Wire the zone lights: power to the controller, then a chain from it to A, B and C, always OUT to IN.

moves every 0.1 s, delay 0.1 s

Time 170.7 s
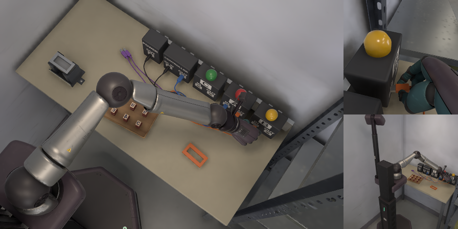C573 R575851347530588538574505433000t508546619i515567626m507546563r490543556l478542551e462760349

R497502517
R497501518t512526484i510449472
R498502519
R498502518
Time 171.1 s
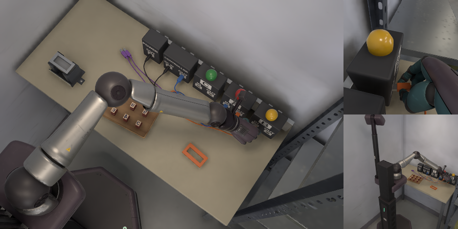C573 R575851348530588538574504432000t507549618i515570627m507546563r490543556l478542551e461761350

hold
R498501515
Rt513521488
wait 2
R497501515
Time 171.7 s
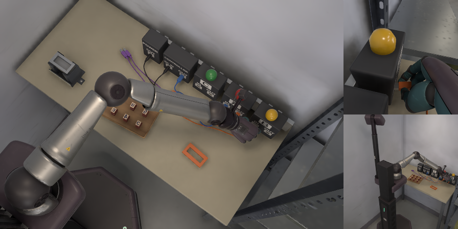C573 R575851349530588538573504432000t505552617i515572627m507546562r490543556l478542551e461762350

R496502516
R495503518
R494504519
R494504520
R495504519
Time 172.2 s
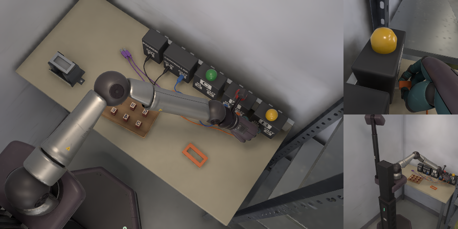C573 R574851350530588538573504432000t506553616i515574627m507546562r490543556l478542551e460762351

hold
R496503517
hold
Ri512440472
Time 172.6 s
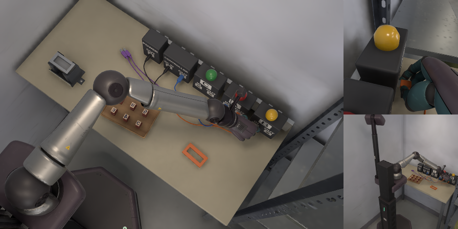C573 R574851351530588538573504432000t508554616i514577627m507546562r490543556l478542551e459763352

Rt511517489
hold
R497501512t509511494i510445478
R499501506t508505498i508452484l500500499
R500500501t507501500i507456487
R501500496t506499501i506460489
